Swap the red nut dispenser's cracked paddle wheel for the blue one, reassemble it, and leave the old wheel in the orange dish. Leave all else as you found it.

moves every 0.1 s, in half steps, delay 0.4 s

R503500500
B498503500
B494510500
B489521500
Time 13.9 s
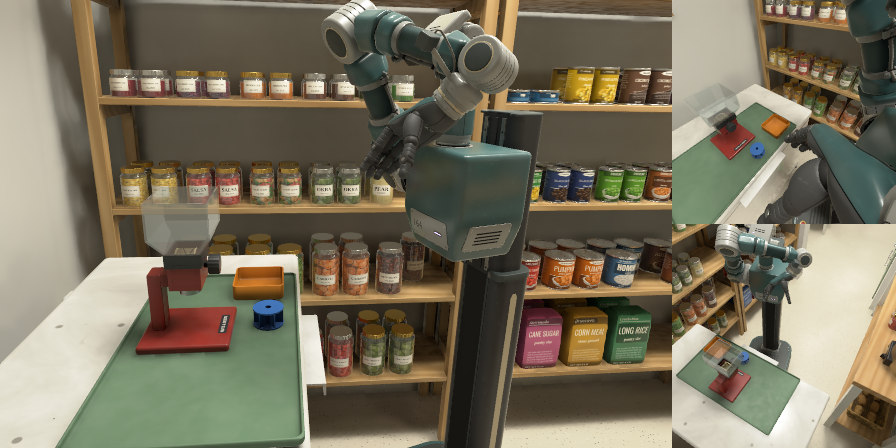C517 R522531439454583468458512590096t515488623i521606624m504606625r487607622l472604602e510473494

B483532500
B478542500
B474549500
B471554500
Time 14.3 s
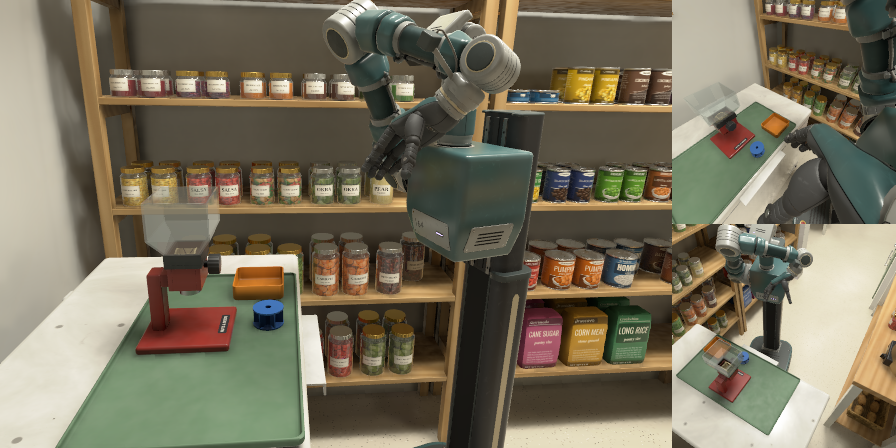C517 R525531437455583467458512590096t515488623i521606624m504606625r487607622l472604602e514473491

B469557500
B468559500
B469558500
B471555500
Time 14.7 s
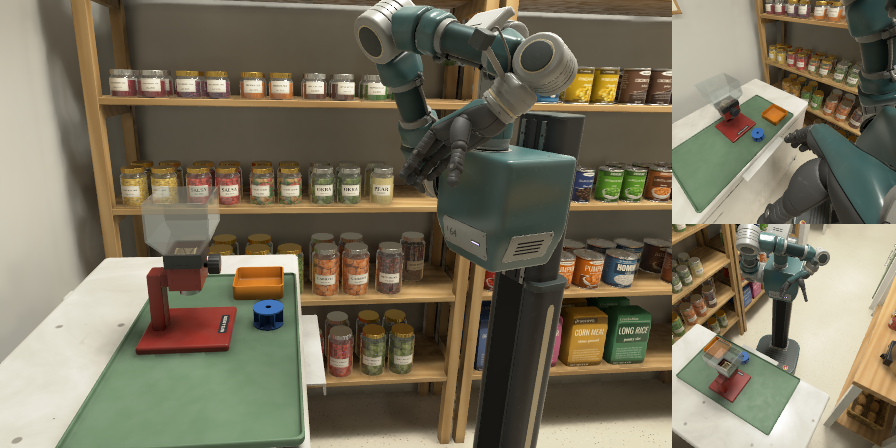C517 R543531422454583468458512590096t515488623i521606624m504606625r487607622l472604602e531473476

B473551501
B476544501
B481536500
B486526500
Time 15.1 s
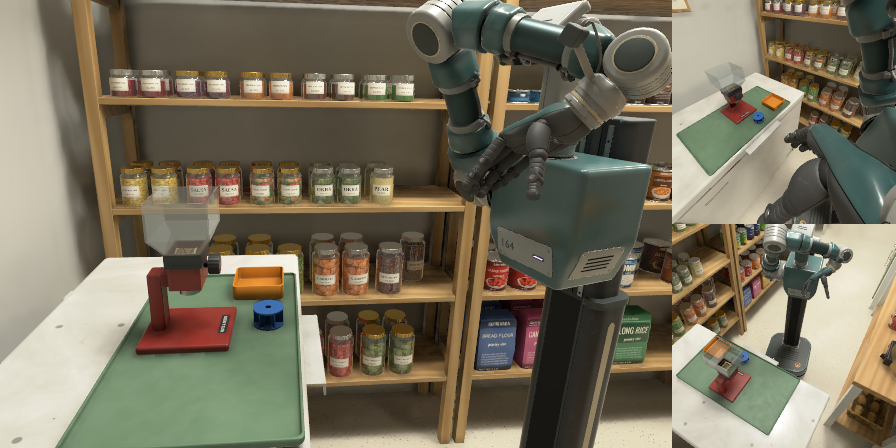C517 R565531403454583468458512590096t515488623i521606624m504606625r487607622l472604602e552473459

B492516500
B497506500
hold
hold
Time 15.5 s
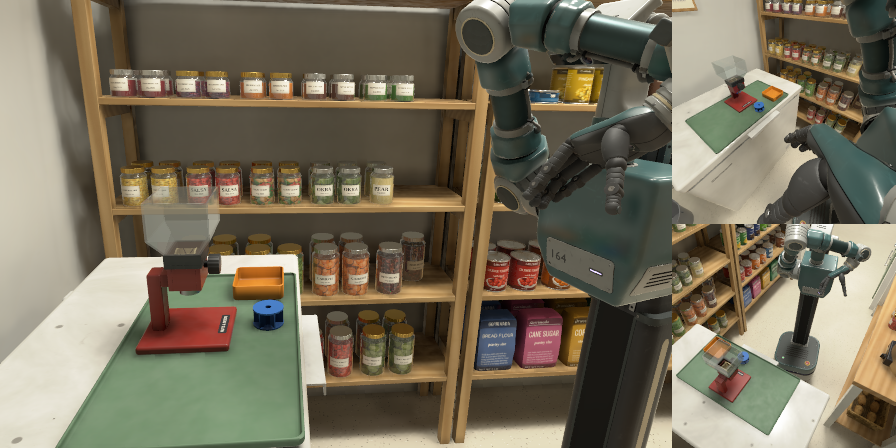C517 R579531391454583468458511590096t515488623i521606624m504606625r487607622l472604602e567473447

hold
hold
hold
Rt500499499i500502499
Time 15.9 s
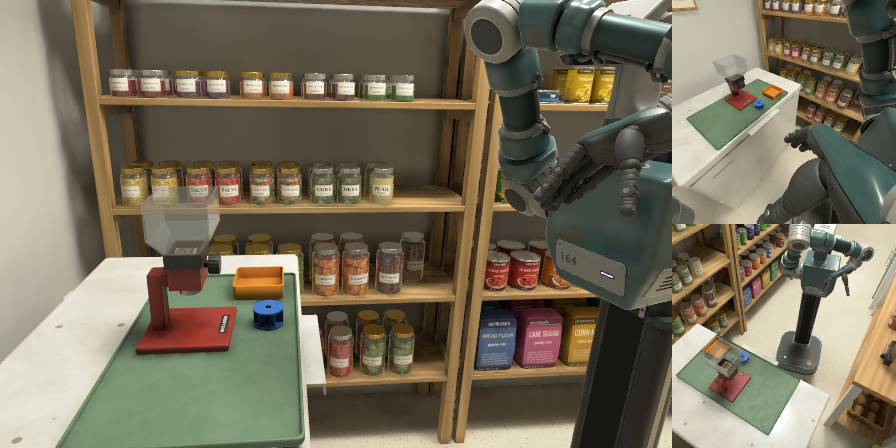C517 R579531391454583468458512590096t515488623i521606624m504606625r487607622l472604602e568473446

Rt500492497i500509496m500505498r500502499
Rt498484492i500516491m500514492r500510495l499505497
Rt499481488i500521486m500516489r500514491l499510493
Rt502484487i500518485m500515488r500520485l498517486
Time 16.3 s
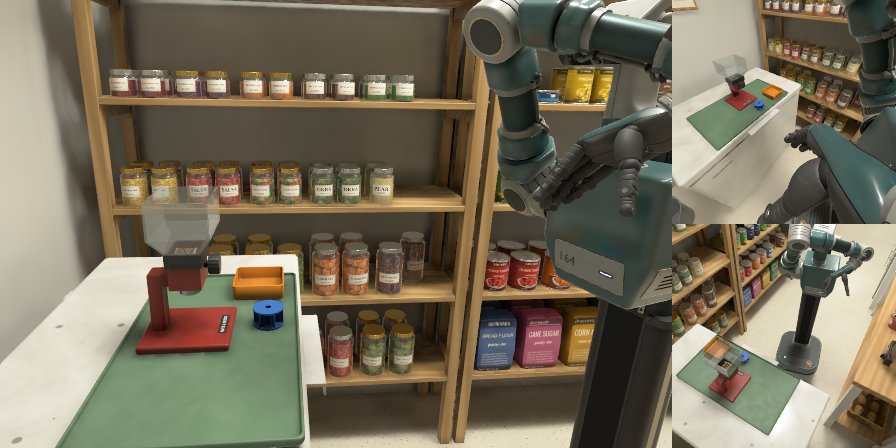C517 R580531391454583468458512590096t515488623i521606624m504606625r487607622l472604602e568473446

Rt502491491m500512490l499513488
Rt500496495
Rt498499498r500503497l499505495
Rt499499499l499504495
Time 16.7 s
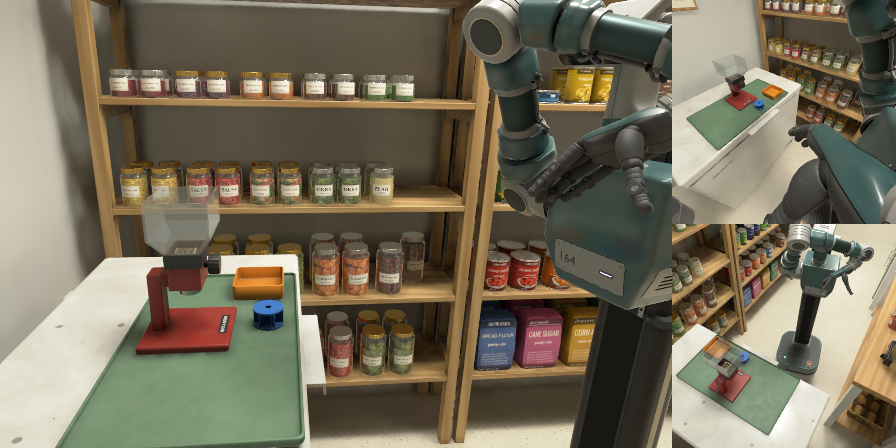C517 R580531391454583468458512590096t515468611i521625613m504623615r487621612l471614595e568473446

Rr500501499
R500500497500498497500
R498500493497496494500
R494500489494496489500
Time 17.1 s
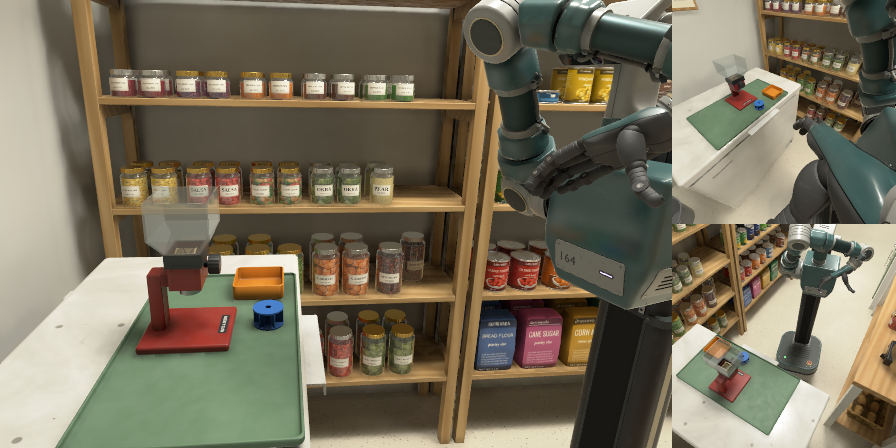C517 R580531391454583468458512590096t514464607i521630607m504630608r487630605l470623586e568473445

R491500486493494485500
R488500481491490480500e467512518
R485500475489488476500e461514521
R478498471487486473500e453520524
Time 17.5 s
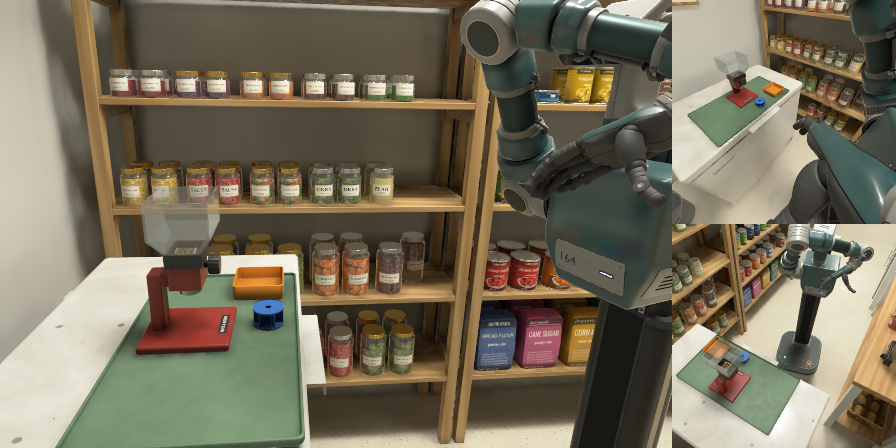C517 R579531389459584465456515589096t515463606i521630607m504630608r487631604l469624584e565474446

R472498465482484472500e444528527
R466496463479482469500e439534530
R459492461475482468500e434540537
R449490460471482470500e430548541
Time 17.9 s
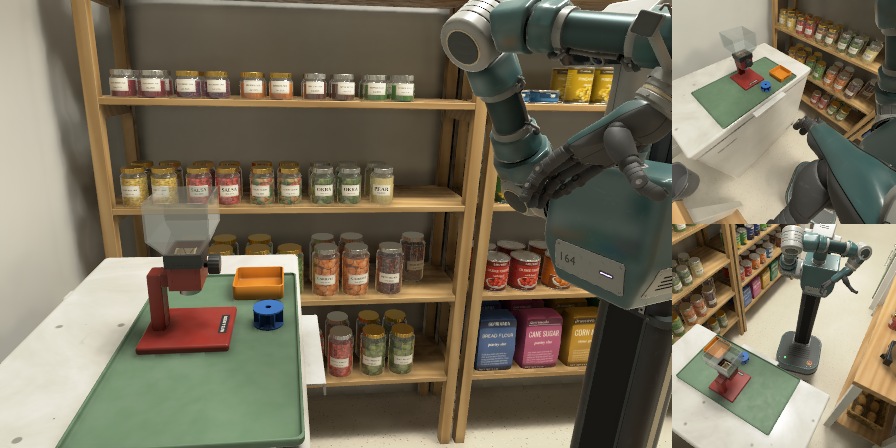C517 R576531384477586455453530583096t515463606i521630607m504630608r487631604l469624584e557477450

R437488459468482470500e430558544
R424488458464480471500e431566550
R408490463460482476500e432574557
R392494469456486480500e437580561
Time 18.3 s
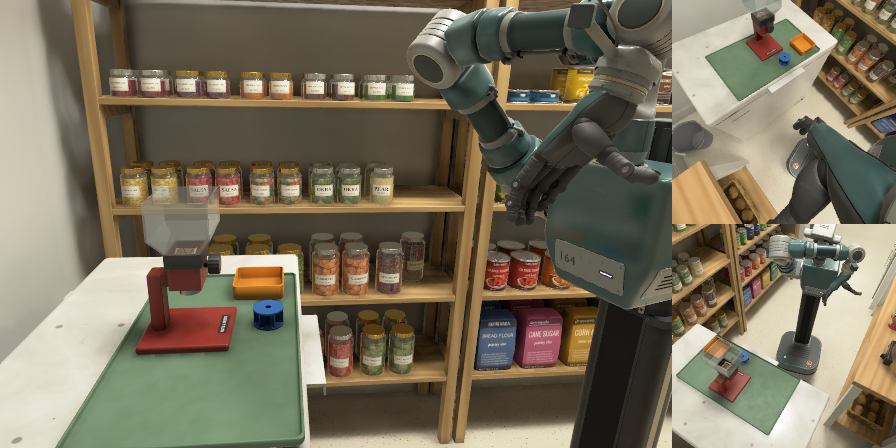C517 R567530375503579439452555569096t515463606i521630607m504630608r487631604l469624584e544486457

R374500479454490484500
R355508493453494491500
R340520509455498498500
R328534527455504507500
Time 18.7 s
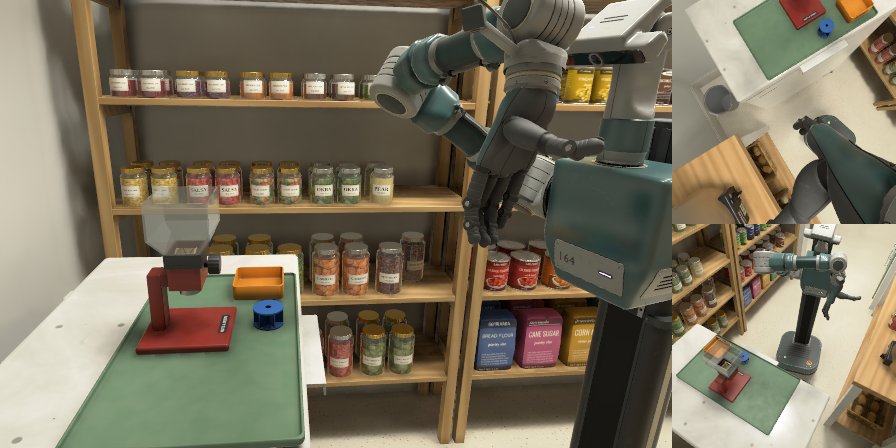C517 R548527366525556421457579543096t515463606i521630607m504630608r487631604l469624584e530501469

R319548546456512511500
R340530550450522500500e497588588
R391482534440530473500e505556565
R431432517431534448500e507532545
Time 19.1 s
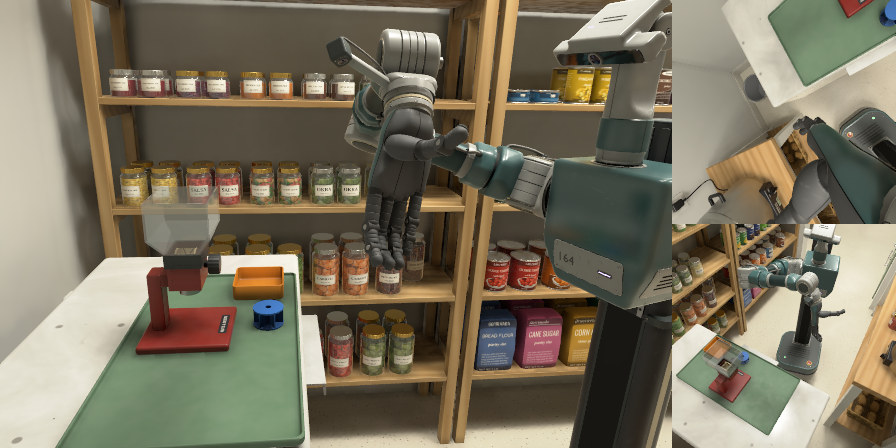C517 R515531368528527408458590514096t515463606i521630607m504630608r487631604l469624584e521523485

R441404516425534434500e507524534
R429400534423536430500e508518532
R411406559420536427500e509522534
R397412582417536427500e511524535
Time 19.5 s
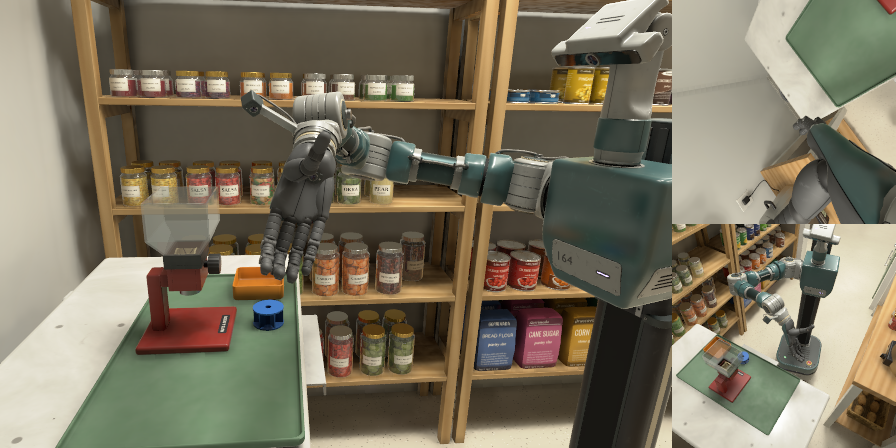C517 R488527376509483402473595481096t515463606i521630607m504630608r487631604l469625584e521536499

R391422601415534427500e511522532
R391432609413532426500
R395440605410530426500
R406452587407526426500
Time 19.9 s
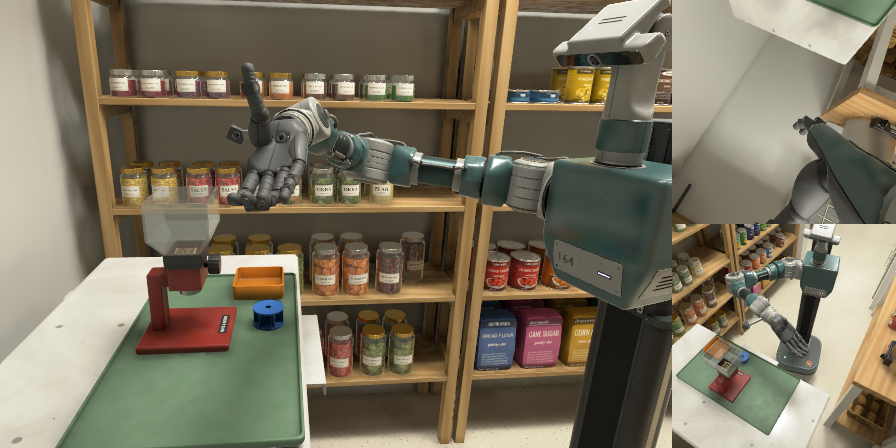C517 R467505388464438430507573432096t515463606i521630607m504630608r487631604l469625584e523539506

R415466566408520429500
R426484549409518430500e485500455
R436504541410518432500e485486452
R449518537412520436500e489484456
